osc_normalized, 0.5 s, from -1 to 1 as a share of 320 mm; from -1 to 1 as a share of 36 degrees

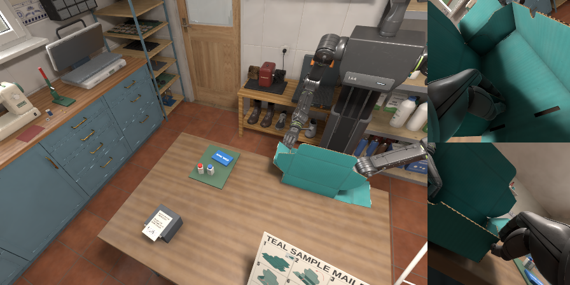R 411 -220 933, 67 6 -74, 74 2 68, 16, tips 13 34 103, 11 64 106, 1 62 104, -11 75 102, -23 78 90. L 496 -3 871, -1 -5 -100, -41 91 -4, 0, tips 9 -32 103, 14 -43 103, 4 -42 103, -10 -40 101, -23 -43 91. Base. Camera 1258 -70 1832, -55 -43 -71, -53 84 -9

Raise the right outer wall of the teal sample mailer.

[0.004, 0.007, -0.001, -0.005, -0.006, -0.006, 0.29, -0.009, -0.092, 0.038, 0.004, 0.057, 0.019, 0.001, 0.037, 0.013, -0.001, -0.030, 0.002, -0.002, -0.016, 0.004, 0.004, 0.005, -0.003, -0.003, 0.003, 0.000, 1.00, -0.003, 0.003, 0.001, -0.002, 0.006, -0.004, -0.001, 0.001, -0.003, -0.001, 0.004, 0.000, 0.000, 0.000, 0.000, 0.000, 0.000, 0.001]
